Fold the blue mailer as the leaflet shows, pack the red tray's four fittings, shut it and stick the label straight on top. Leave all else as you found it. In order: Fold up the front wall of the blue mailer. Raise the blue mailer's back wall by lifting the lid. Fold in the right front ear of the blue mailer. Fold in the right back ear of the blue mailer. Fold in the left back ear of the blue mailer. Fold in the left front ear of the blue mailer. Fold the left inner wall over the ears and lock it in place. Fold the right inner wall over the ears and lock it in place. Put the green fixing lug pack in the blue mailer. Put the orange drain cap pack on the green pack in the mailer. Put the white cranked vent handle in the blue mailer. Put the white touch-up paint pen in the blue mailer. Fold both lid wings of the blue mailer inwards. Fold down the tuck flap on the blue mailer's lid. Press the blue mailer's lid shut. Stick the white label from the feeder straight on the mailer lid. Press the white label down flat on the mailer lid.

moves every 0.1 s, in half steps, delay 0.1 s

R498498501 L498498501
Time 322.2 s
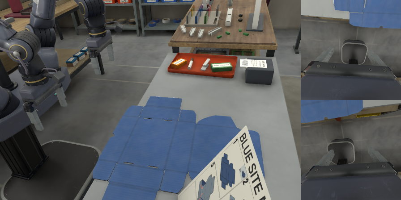C535 R414614398500600500469500405110e349511394 L446608467500600500469500405110e402513521

B504498500
B515494500
B529489501
B541485501
B549481501
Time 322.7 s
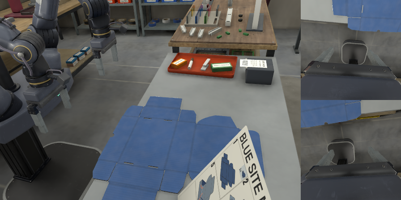C535 R423614391500600500469500405110e358511387 L455608460500600500469500405110e412513514

B553479501
B553479502
B547482502
B539485501
B526491500
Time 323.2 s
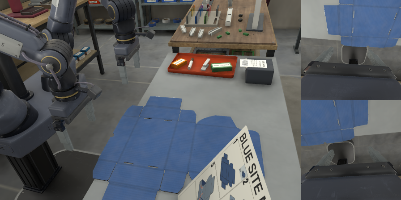C535 R444614375500600500470500405110e377511372 L475608444500600500470500405110e430513499

B511496500
hold
hold
hold
hold
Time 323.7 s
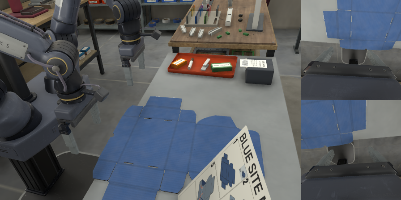C535 R447614372500600500470500405110e382511368 L479608441500600500470500405110e435513495

hold
hold
hold
R498510511494486499497 L506512498500500500494
R498520523489472498494 L517524496500498500488
R499524527485466495500 L521530496
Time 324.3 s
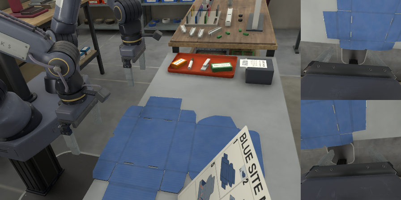C535 R447615373501600497477498403110e384511368 L480610440500600500470500405110e438514493

R499522527485468495491 L519528497500500500483
R497524528486466497500 L518528498
R496524527486468497497 L519526497499498498491
R497524528485466495500 L518528495
R499522527485468495497 L518528495500498500494
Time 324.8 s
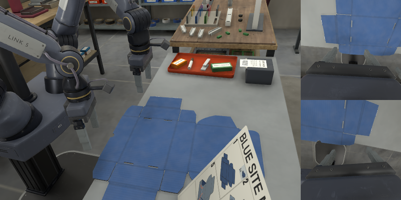C535 R447622380506599486504486401098e388511371 L485617439500600500471500404087e442517490

R499522527486468497500 L519528497
R499522527486468497497 L519528497500500500494
R499522527486466497500 L518528495499500498500
R499522527486468497496 L518528495499498498495
R499522527486468497500 L518528495
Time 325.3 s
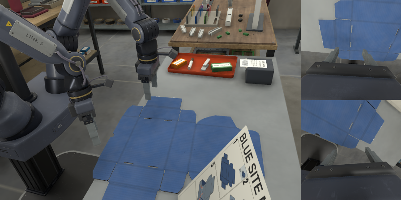C535 R447629388516596475536471411088e397512378 L491626438500600500472500404070e449522485

R499524527486468497497 L519528497500498500494
R499524527485468495500 L519528497
R500522529485468495497 L517526496500500500495
R500522529486466497500 L516528495499500498500
R500522529486466497497 L516530495499498498496
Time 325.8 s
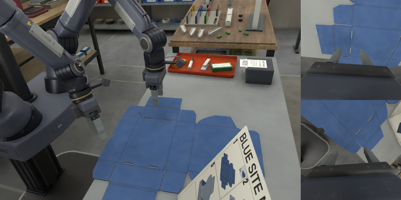C535 R448635395527591469559458431082e405514388 L497634436500600500473500404059e455527481

R500522529486468497500 L516528495
R500522529486468497497 L514530496
R500522529486466497500 L511532495
R500522529485466495497 L508530495
R501522531485468495500 L506532494
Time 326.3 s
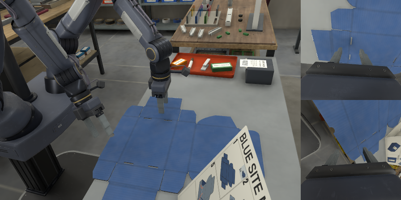C535 R448641402538587467574450455076e412517398 L501641435500600500474500403055e459532478

R499524532486468497497 L503532493500500500497
R498524530486466497500 L501534494
R499520527488468496500 L501530494
R499512517493482497500 L501518497
hold
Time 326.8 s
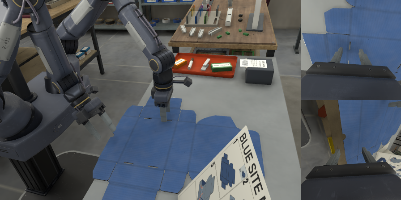C535 R448648411551580470582444488070e421524412 L502651433500600500474500404052e463538474

R498498501
R498498501500500500500
hold
hold
hold
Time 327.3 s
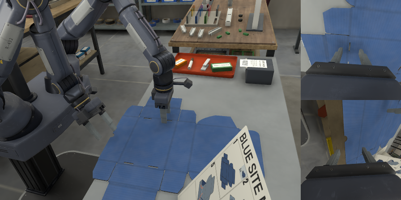C535 R448648411551580470582444489070e421524412 L502651433500600500474500404052e463538474

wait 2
R498498497 L497498499
hold
R497498499
L497498499
hold
R502502499 L497500499
R514524496 L497516499
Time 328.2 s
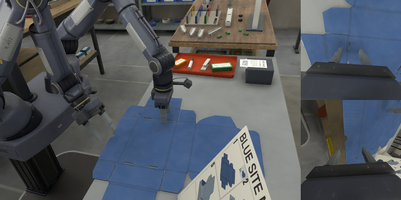C535 R448648411551580470582444489070e420524412 L502651433500600500474500404052e463538474

R526546492 L497534499
R534548490 L498534501
R532530491 L498522501
R524500494 L498514501
R520476494
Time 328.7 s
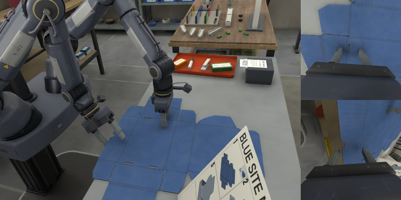C535 R456656409551580470582444489070e429532411 L501656433500600500474500404052e464541473

R518458495501500504500
R522450493501500509500
R537446490504502514500
R547450488508504519500
R552462488514504522500
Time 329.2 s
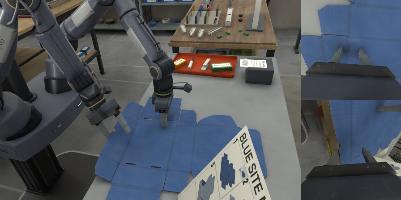C535 R462646406543585471587452487071e420523405 L502656433501600499475500403052e464541472

R554476488521504522500
R552490488524504522500
R549498487524502522500
R546508487524502522500
R548514490523502521500
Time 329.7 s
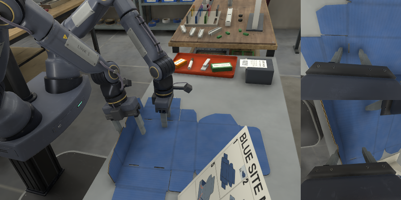C535 R476643402520597490595478476071e422526379 L502656433501600500474500403052e464541472

R544520490516500518500
R536524493510500515500
R523518495504500509500
R502508499
R467500507499500503500
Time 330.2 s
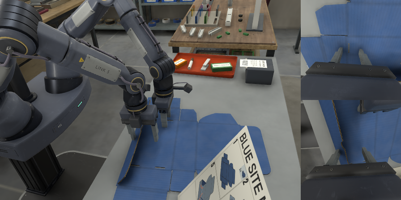C535 R483647401508600499596492474070e428536371 L502656433501600500474500403052e464541472

R434500517502500506478
R425508520501500509500
R433516518502500511460
R449516514503500508460
R468512509501500502466
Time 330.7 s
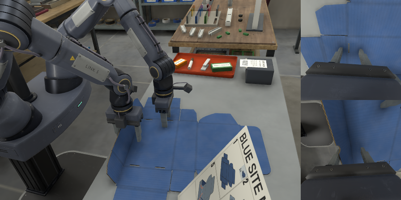C535 R467649404501600500597500474054e425533372 L502656433501600500474500403052e464541472

R484506505500500500500
hold
R498500501
R498498501500500500472
hold
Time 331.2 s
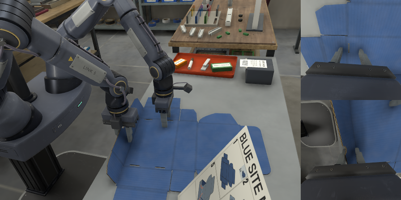C535 R465651405500600500597500474021e425532372 L502656433501600500474500403052e464541472

hold
hold
hold
hold
L517480508486496504500
L534448516474494508500
